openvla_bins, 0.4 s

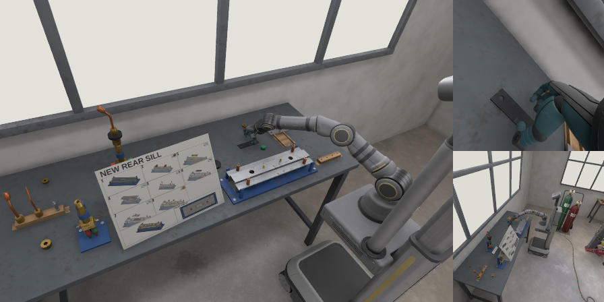R 115 -53 1461, -7 73 68, -49 -61 62, 29, tips 13 10 91, 13 66 91, 5 37 62. Base. Camera 960, 7 -74 -67

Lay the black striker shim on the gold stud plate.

128 133 133 128 128 128 88 128 128 128 128 128 128 128 128 128 128 128 128
